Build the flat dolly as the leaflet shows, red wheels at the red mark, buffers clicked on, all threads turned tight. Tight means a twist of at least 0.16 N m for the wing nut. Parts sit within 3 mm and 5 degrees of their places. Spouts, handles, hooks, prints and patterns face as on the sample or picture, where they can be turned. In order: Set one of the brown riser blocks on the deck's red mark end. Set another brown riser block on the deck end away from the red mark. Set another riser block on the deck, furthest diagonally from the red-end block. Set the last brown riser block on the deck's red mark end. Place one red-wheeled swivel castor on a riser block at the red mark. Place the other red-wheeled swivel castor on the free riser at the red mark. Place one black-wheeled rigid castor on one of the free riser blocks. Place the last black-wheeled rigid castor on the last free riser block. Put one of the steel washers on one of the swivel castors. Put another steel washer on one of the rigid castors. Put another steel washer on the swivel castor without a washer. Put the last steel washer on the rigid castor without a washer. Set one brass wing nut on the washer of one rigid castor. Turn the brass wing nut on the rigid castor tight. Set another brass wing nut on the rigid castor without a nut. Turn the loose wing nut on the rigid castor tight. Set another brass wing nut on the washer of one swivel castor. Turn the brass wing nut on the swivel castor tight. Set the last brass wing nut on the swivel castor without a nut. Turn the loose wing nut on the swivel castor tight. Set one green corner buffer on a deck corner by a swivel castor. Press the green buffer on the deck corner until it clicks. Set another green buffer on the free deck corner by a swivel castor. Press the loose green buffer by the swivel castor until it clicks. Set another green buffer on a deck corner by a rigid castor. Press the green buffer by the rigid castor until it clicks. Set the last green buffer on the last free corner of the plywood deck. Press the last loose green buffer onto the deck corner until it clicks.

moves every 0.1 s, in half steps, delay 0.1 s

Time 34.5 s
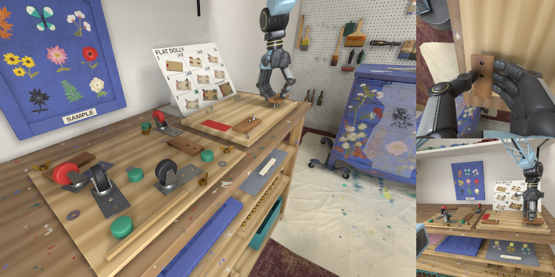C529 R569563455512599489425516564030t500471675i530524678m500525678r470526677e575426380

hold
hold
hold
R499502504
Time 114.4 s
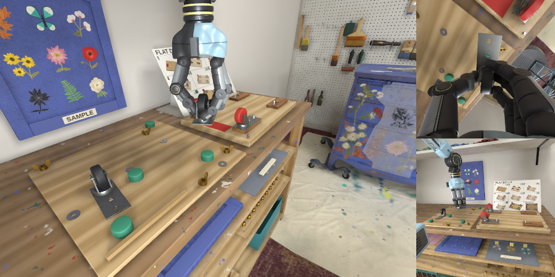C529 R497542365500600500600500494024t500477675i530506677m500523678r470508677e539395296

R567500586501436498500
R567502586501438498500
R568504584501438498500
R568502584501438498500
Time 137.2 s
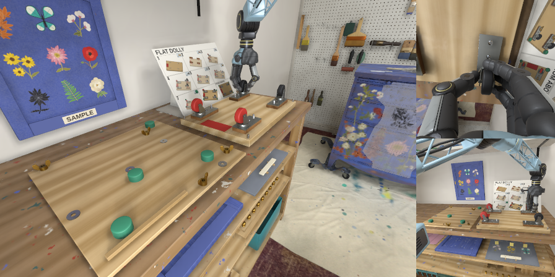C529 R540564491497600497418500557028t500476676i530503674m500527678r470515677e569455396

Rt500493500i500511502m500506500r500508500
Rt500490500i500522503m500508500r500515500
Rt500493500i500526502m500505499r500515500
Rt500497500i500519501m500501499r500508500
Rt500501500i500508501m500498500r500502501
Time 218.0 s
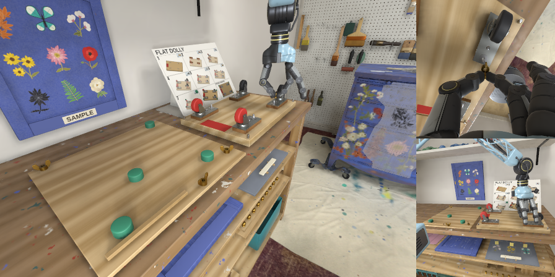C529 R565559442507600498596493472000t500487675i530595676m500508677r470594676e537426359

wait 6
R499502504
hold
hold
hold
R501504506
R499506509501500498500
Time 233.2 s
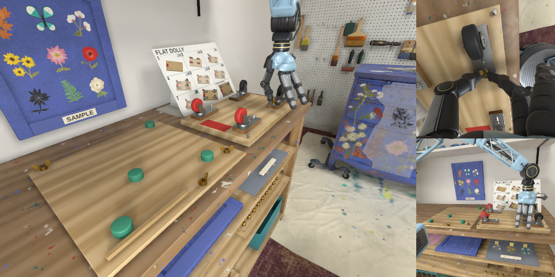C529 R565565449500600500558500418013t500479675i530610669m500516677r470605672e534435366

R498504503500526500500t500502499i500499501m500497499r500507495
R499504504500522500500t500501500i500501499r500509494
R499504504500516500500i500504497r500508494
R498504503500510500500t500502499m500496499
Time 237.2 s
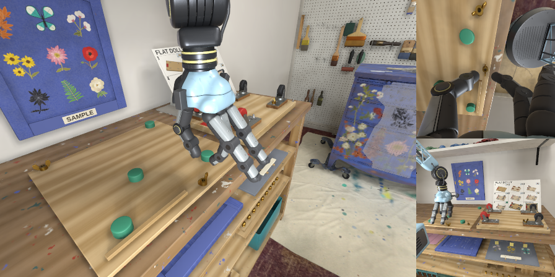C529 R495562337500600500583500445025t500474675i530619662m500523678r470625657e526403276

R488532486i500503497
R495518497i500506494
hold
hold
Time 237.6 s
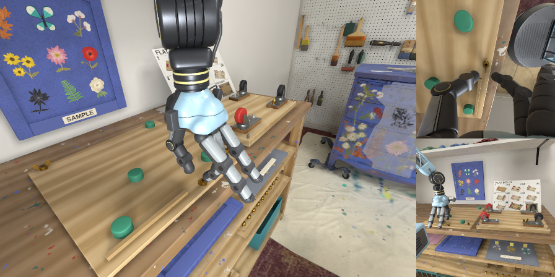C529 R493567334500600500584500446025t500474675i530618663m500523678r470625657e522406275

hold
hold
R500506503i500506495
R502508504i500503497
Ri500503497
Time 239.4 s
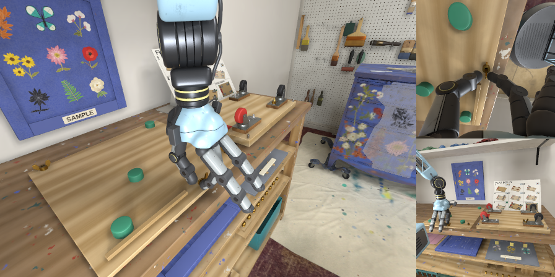C529 R492574334500600499585499447008t500481676i530624657m500513678r470625657e518410279

Rt500505500m500495500
R502504504t500503500
Rt500504498i500499501m500493497r500499501
Rt500508496i500493506m500487493r500493506
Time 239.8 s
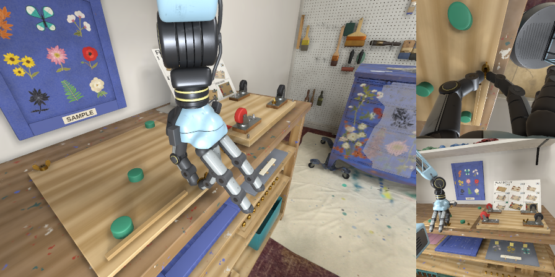C529 R492574334500600499585499447001t500486677i530624657m500509679r470625657e518410279

Rt500512494m500482490
Rt500511495i500492506m500483491r500493506
Rt500511495i500492506m500483492r500492506
Ri500492506r500492506
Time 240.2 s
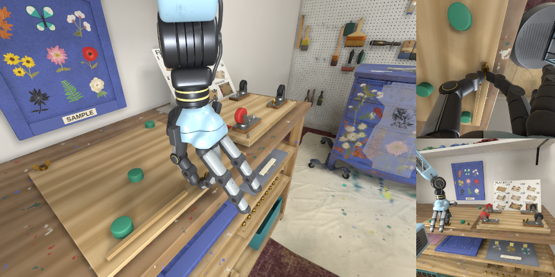C529 R493574334500600499585499447000t500487675i530618663m500508678r470618662e518410279

Ri500492505r500492506
Ri500492505r500492505
R500498503i500492505r500493505
R500492503i500492505r500495503
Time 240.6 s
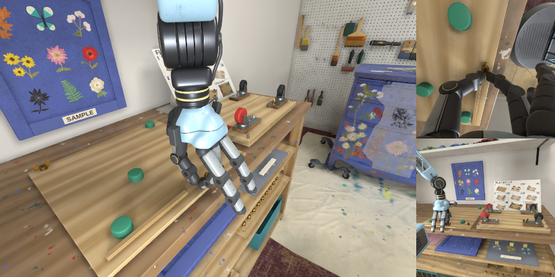C529 R493574334500600499585499447000t500487675i530608669m500508678r470609669e518410279

R503490507i500492505r500496502
R504490515500498500500i500493503r500501499
R511478537500494500500
R518462561500492500500
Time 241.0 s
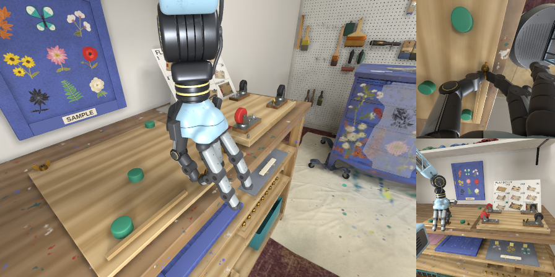C529 R493571335500600500585500448000t500487675i530599675m500508678r470600675e519409279

R525442593498488499500i500497501
R531428617498484496500e519482497
R534420633500482497500e521484505
R537424638500482497500
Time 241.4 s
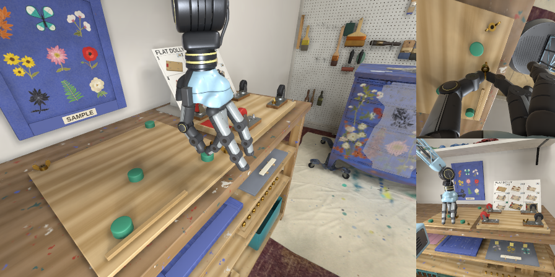C529 R497559352501600499589499455000t500487675i530595676m500508678r470603674e524405286

R538442641501480496500
R537460643501480496500
R535480639501482496500
R534494636500482497500
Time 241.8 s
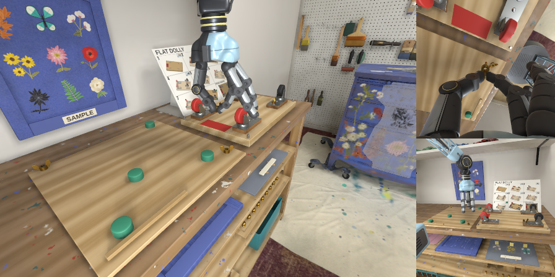C529 R506545384503600499595497470000t500487675i530594676m500508678r470603674e525406306

R534502636501482498500
R535504639501480498500
R536502640502480497500
R535502642502480497500
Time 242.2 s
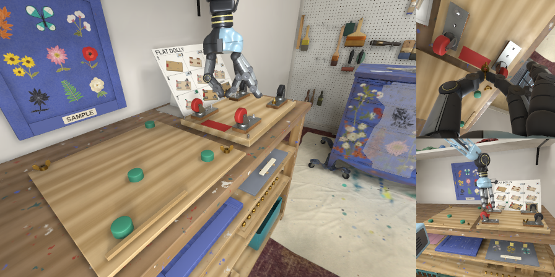C529 R512545408505600499598495482000t500487675i530594676m500508678r470603674e523413322

R535502642501482498500
R536506640501482498500
R536514640503482500500
R533526638504480498500
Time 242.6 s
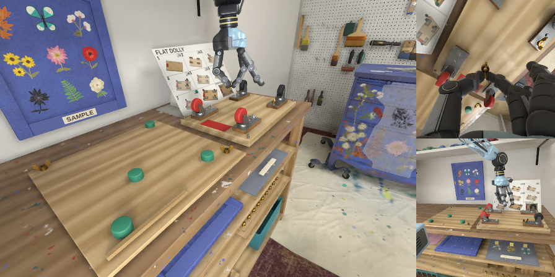C529 R520545437507600499600493495000t500487675i530594676m500508678r470603674e525424343

R532540629504482498500e498542545
R526554616503484500500e497544539
R520554590503488500500
R512548562503492500500
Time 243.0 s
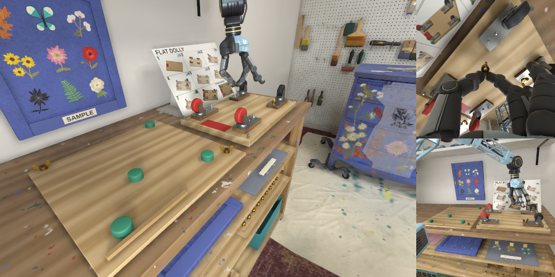C529 R527552463508600501599492508000t500487675i530594676m500508678r470603674e529440364

R503534534
R499520516
R498508506
hold
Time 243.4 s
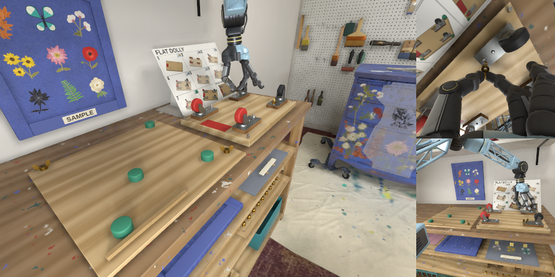C529 R529560472509600501599491512000t500487675i530594676m500508678r470603674e530448372

hold
hold
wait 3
R497500505
hold
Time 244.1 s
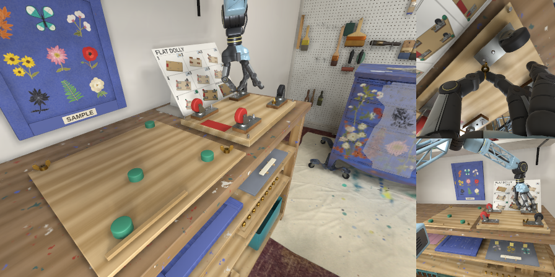C529 R529560471508600502599491512000t500487675i530594676m500508678r470603674e530447371

hold
hold
R499504504
R500508507502498501500
R499512512
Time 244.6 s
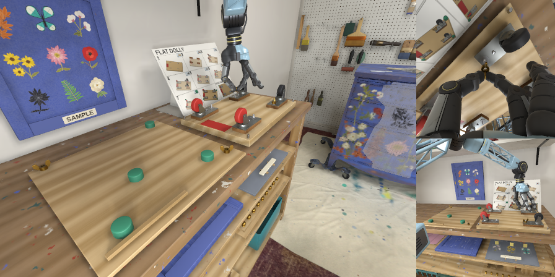C529 R529559471508600502599491512000t500487675i530594676m500508678r470603674e530447371

R499512512503500500500
R498512510
R498512510
R499512512502500501500
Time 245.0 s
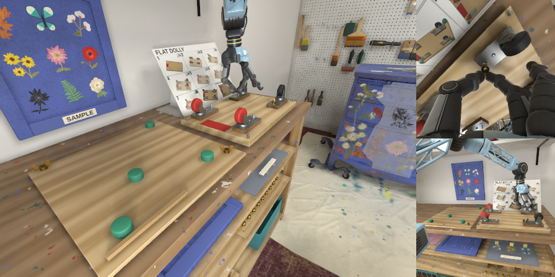C529 R528561473508600504599491512000t500487675i530594676m500508678r470603674e530448372

R500510507
R498508503
R499508502
R498510503
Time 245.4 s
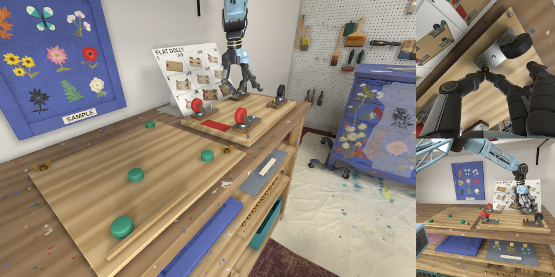C529 R529563474508600505599492512000t500487675i530594676m500508678r470603674e530449372

R498512503
R498512503
R499512504
hold
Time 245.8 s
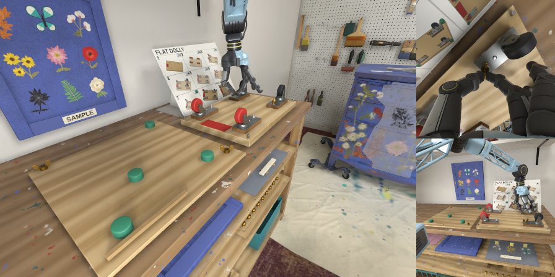C529 R528565474508600505599492512000t500487675i530594676m500508678r470603674e530450373

hold
R499506504t500506497m500489495r500503498
Rt500501499m500498499r500501500
Rt500499500m500501500
hold
Rt500499500m500501500
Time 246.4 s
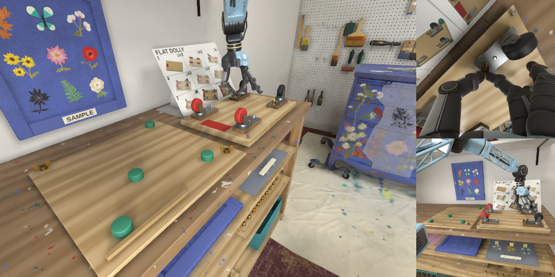C529 R529565474508600505599492512000t500486675i530594676m500509678r470602674e530450373

Rt500499500
Rt500495500i500506498m500505500r500503498
Rt500490500i500515492m500511499r500512492
Rt500487500i500517491m500513500r500516489
Rt500487500i500516490m500513500r500515488
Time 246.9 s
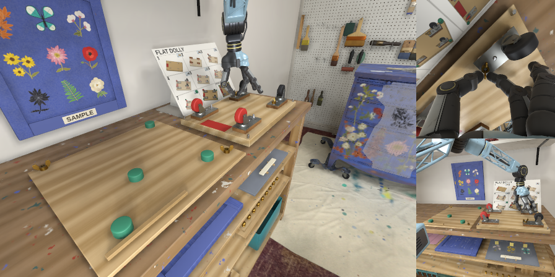C529 R529565474508600505599492512009t500482675i530600674m500514678r470606671e530450373

Rt500488500i500515489m500511500r500510491
Ri500513490m500508500r500508493
Rt500496500r500509492
Ri500505496
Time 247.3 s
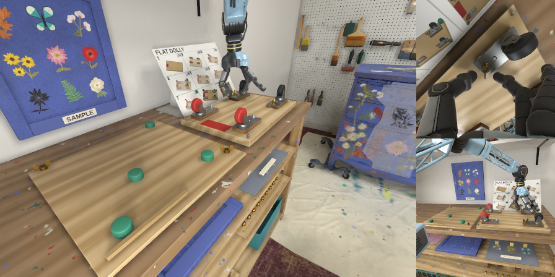C529 R529565474508600505599492512036t500468676i530619661m500528678r470618663e530450373

R502502504500506500500r500505496
R510500502500518500500r500504496
R518498503499530502500r500502498
R519494504499536504500
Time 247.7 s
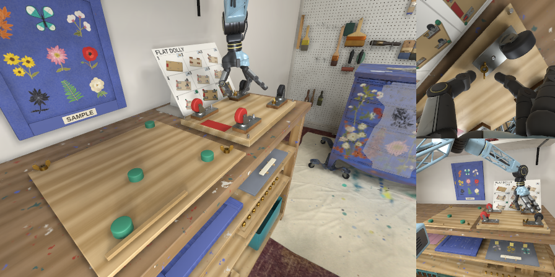C529 R529565474508600504599492507040t500467676i530624657m500530678r470624658e530450373

R512494511499536504500
R495496521500536503500
R485502529500536503500
R497504532500536503500
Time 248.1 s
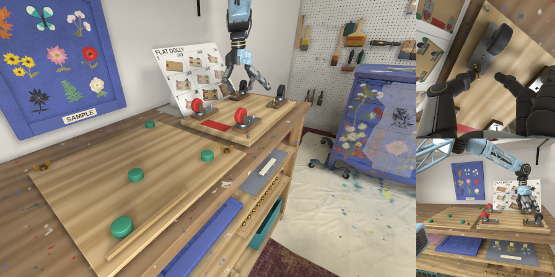C529 R532563475506600502598495481040t500467676i530624657m500530678r470625657e530452374

R518502527500536503500
R531504519499536504500
R534504504499534504500
R534504490500534503500t500502500
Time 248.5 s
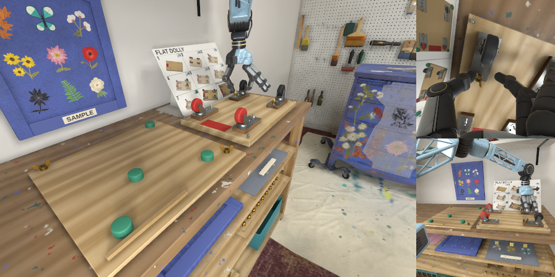C529 R533564479504600501590496456041t500466676i530624657m500530678r470625657e532456378

R530502475500536503500
R516504463500536503500
R504504456500536503500t500504500e449438420
R487504456500536503500t500504500i500501499e444444417
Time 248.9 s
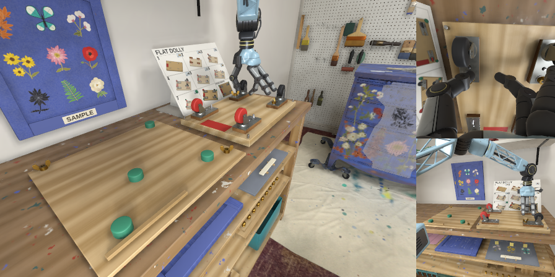C529 R539564474502600500575499434042t500465676i530624658m500530678r470625657e531452375

R472504463499530502500
R464504475499516502500t500503499
R458504490
R457504506
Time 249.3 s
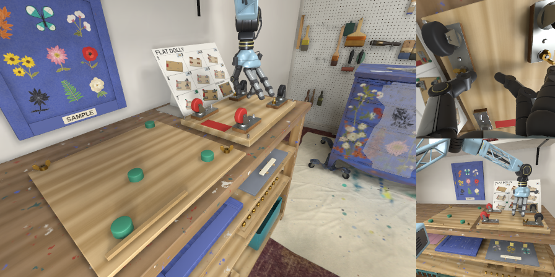C529 R534564465500600501559501420037t500469676i530625657m500530678r470625657e525449368

R460504523
R472504537t500498501
R486504544t500496501
R502504546
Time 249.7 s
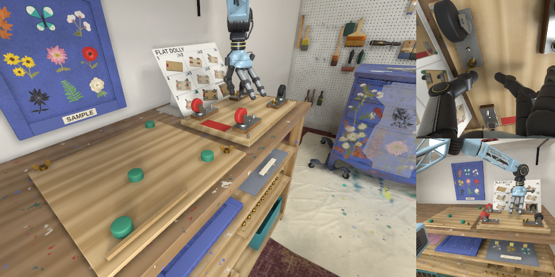C529 R528564468500600500560500420035t500472675i530625657m500530678r470625657e524452369

R516504540t500495501
R530504533t500495501
R538502522t500495501
R543504505t500497501
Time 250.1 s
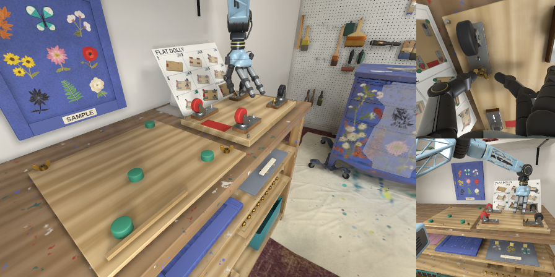C529 R530564475500600500561500420039t500467676i530625657m500530678r470625657e528457375

R539502490
R529502476t500501500
R517502468t500503499
R501504464t500504499e455442425
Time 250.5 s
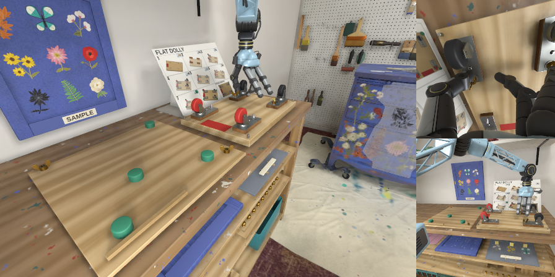C529 R538564474499600500560501420044t500463677i530625657m500530678r470625657e530453375

R485504465t500505499
R471504472t500505499
R461502483t500505499
R457504499
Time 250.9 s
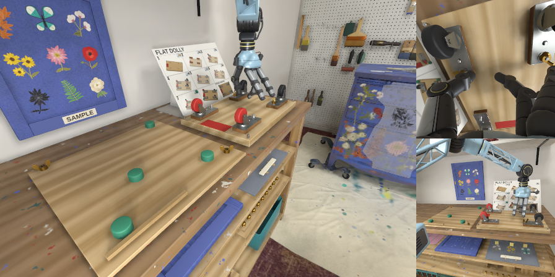C529 R535564466500600501560501420039t500467676i530625657m500530678r470625657e526449368

R457504516
R464504531
R477504540t500497501
R493504544
